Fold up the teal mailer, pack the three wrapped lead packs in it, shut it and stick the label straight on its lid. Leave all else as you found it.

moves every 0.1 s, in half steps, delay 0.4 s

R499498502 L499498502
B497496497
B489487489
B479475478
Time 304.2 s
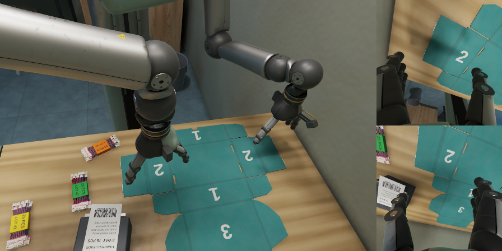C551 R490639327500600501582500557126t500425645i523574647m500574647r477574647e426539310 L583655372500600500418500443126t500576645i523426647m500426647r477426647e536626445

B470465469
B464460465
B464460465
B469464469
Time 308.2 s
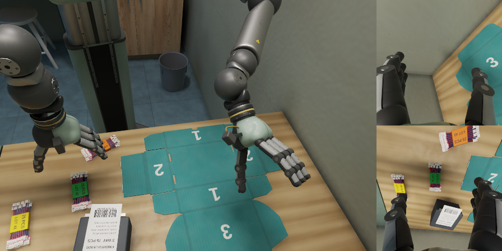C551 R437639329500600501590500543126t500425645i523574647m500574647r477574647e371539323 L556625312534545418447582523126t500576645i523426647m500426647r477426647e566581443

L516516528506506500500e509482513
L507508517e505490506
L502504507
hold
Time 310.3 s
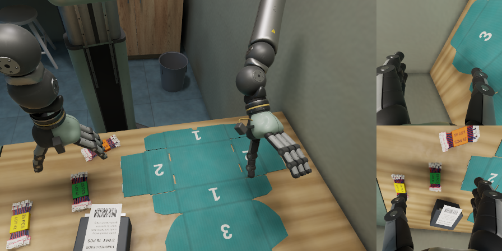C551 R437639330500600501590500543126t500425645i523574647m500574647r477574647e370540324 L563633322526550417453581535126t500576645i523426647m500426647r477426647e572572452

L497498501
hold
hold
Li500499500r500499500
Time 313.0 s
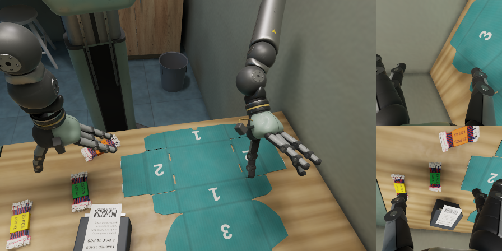C551 R437639329500600501590500543126t500426645i523600632m500572647r477600632e370542324 L563633323525551418455581537126t500574645i523398629m500428647r477398629e572575453

R538520493499506496500t500506499m500490499 L509522511530528478500t500493500m500510500
R535520494t500506499m500489499 L507522511529530480500t500494499m500511500
R537518495499504496500t500506499m500489499 L507520511527530481500t500494499m500511499
R537518495501504496500t500508500m500489496 L509520513527532481500t500493499m500511495
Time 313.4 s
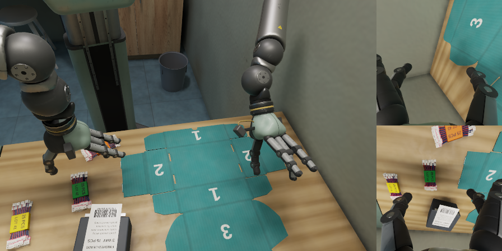C551 R444643328501600501591499541104t500438646i523600632m500559647r477600632e378543323 L565638325521562424474578557104t500562646i523398629m500441647r477398629e573571450

R535520494501504496500t500508500m500489491 L509520513526532483500t500492500m500511491
R538520493499504497500t500509500m500489487 L507522511526532485500t500491500m500511487
R538520493499506497500t500509497m500495493 L505522510526534485500t500491497m500505493
R538518493501506496500t500509493m500496493 L507522511525536487500t500491493m500504493
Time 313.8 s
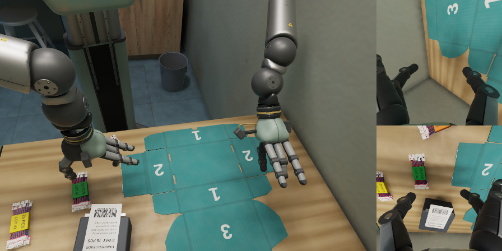C551 R453647326503600501593496537083t500445645i523600632m500546646r477600632e385546323 L567644327516574434501566575084t500555645i523398629m500454646r477398629e573569445

R535520494501504496500t500509491m500497496 L507522511525536487500t500491491m500503496
R535520494501504496500t500509488 L507520511524536489500t500491488
R535518494499504496500t500504493 L507522511524538491500t500496494
R535518494499504497500t500502496e539512508 L507522511521538492500t500498495
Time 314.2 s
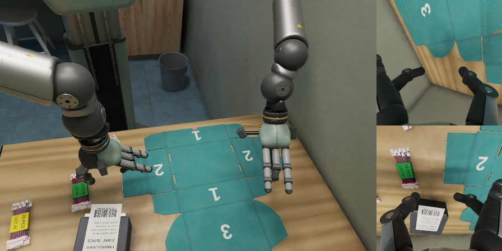C551 R461651324504600501594495534063t500453645i523600632m500534635r477600632e391549323 L569648329510583445525552582063t500547645i523398629m500466635r477398629e572567441

R535518494501504498500t500501497e541512509 L507522511521540492500t500499497e484490449
R537518495501504496500t500502497e539516510 L509520511521540494500t500498497e482488444
R538520493501506496500t500501502m500497499 L509520511520540496500t500499502m500503499e477492445
R535520494t500498503m500501500 L505524510520540498500t500502503m500500499e471498439
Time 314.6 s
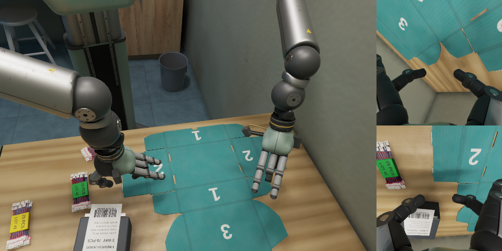C551 R470657322507600502595493531048t500465632i523600632m500531631r477600632e400554324 L571655332503592460555531578049t500536633i523398629m500469631r477398629e570566431

R535520494499504497500t500501499i500504497r500504497 L505524510520540498500t500499500m500499500
R536518492499504496500m500501500 L507522511519542500500t500498497
R533518494501504496500i500502498r500502498 L507522511516540501500
R531516495501504498500t500501499 L505520510516536503500
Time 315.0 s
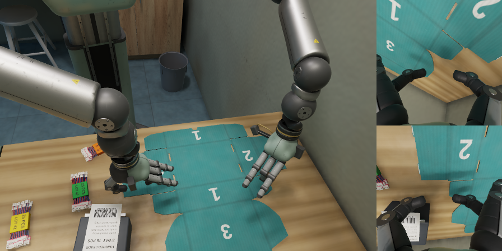C551 R479661320509600503596491527046t500466631i523600632m500530630r477600632e408557327 L573660334497597475577518561046t500534631i523398629m500470630r477398629e566563420

R526514496501504498500 L503516509514532502500
R518510497 L502510507508524502500
R511504499499502497500 L500506506506516502500
R504500501
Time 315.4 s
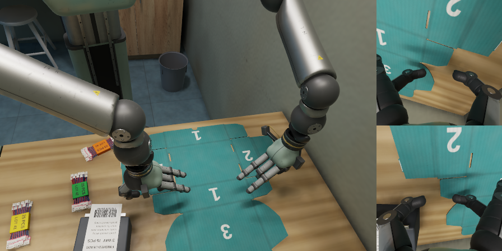C551 R487666319511599503596489524046t500467629i523603629m500531630r477603629e416561330 L576666337491599490592512536046t500533629i523398629m500469631r477398629e557565406

hold
hold
hold
R497498501
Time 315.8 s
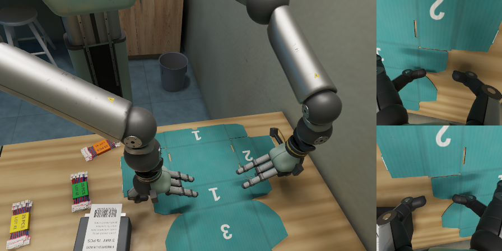C551 R491668318511599503597488523046t500467629i523603629m500531630r477603629e418563331 L577669337488599497597512523046t500533629i523398629m500469631r477398629e550567399

hold
R495496503 L492496506
R493496502
L494496506
hold
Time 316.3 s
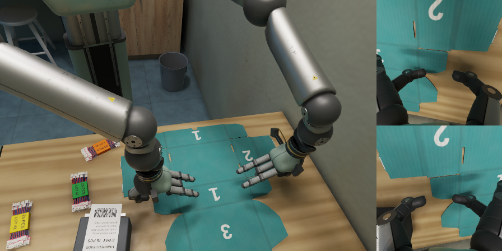C551 R492668318512599502597488523046t500467629i523603629m500531630r477603629e418563331 L577669337488599498597512522046t500533629i523398629m500469631r477398629e549567399

hold
R497516501 L496516505
R500534500 L494534505
R500542500 L493544502
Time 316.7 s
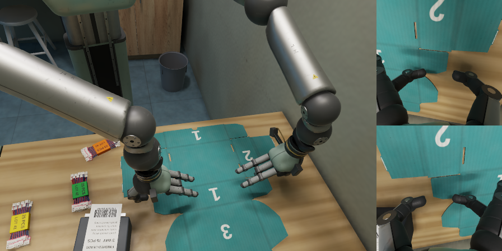C551 R491668318512599502597488523046t500467629i523603629m500531630r477603629e418563331 L576669338488599498597512522046t500533629i523398629m500469631r477398629e550567400

R501540498 L495540503
R500532500 L492532504
R501520503 L492520504
R499510504 L492508504
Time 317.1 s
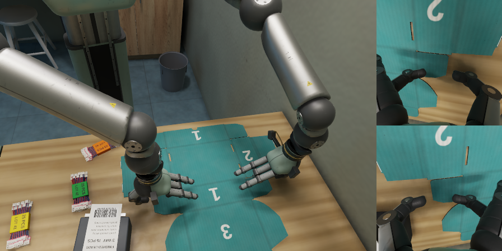C551 R492674318512599503597488523046t500467629i523603629m500531630r477603629e420567333 L576675338488599498597512522046t500533629i523398629m500469631r477398629e545572396

Lt500501502
hold
hold
R507502504 L482504503t500501503
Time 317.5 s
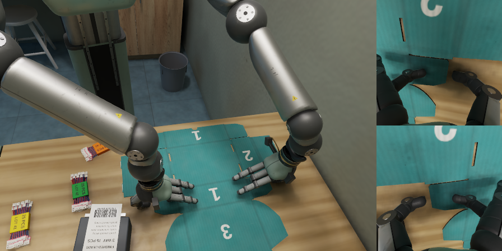C551 R492678317512599502597488523045t500467628i523603629m500531630r477603629e422570334 L576680337489599498597512522045t500532627i523398629m500469631r477398629e540577394

R515502507t500499502 L475502501
R519500508 L472502502t500501503
R519498508 L472500504
R513488506t500500502 L478490504
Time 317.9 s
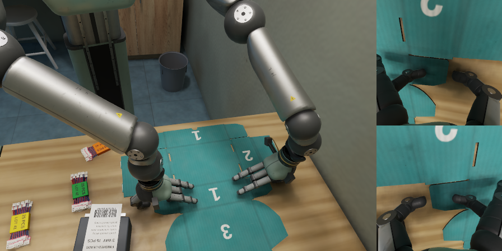C551 R493679317511599502597488523045t500468628i523603629m500531630r477603629e423570335 L576680337489599498597511523046t500532628i523398629m500469631r477398629e540577394

R509474505 L480476504
R509466505t500504500 L482466503t500496500
R510462507t500506499 L480462502t500494499
R512464508t500507498 L477464501t500493498
